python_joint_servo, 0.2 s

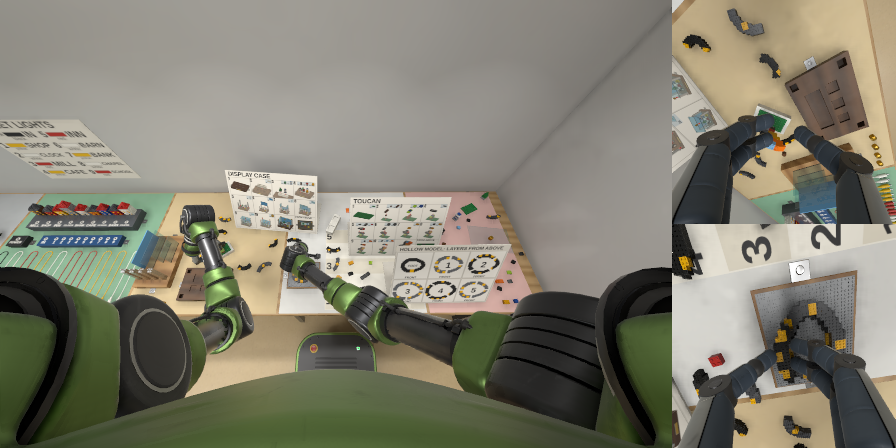R joints -50 22 49 -40 -53 -106, 462 148 52, -2 0 -100, -100 8 2, 14, tips 0 -16 146, 12 15 147, -12 14 147. L joints 28 11 89 -38 -108 -68, 451 491 191, 12 9 -99, -82 56 -5, 22, tips 0 20 146, 12 -19 147, -12 -19 147. Torso joints 816. Base. Head 0 59. Camera 102 3 1006, 51 0 -86, 0 -100 0
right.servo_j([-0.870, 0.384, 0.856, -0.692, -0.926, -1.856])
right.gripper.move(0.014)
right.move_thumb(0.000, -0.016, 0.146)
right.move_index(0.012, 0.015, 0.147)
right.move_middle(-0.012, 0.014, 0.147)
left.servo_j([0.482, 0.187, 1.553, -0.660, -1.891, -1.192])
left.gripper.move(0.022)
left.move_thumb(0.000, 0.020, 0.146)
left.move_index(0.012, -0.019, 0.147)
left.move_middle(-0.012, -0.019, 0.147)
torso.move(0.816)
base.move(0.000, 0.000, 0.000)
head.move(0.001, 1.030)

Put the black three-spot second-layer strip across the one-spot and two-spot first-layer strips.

right.servo_j([-0.870, 0.391, 0.832, -0.700, -0.913, -1.842])
right.gripper.move(0.001)
right.move_thumb(0.000, -0.011, 0.144)
right.move_index(0.012, 0.011, 0.146)
right.move_middle(-0.012, 0.009, 0.145)
left.move_middle(-0.012, -0.020, 0.147)
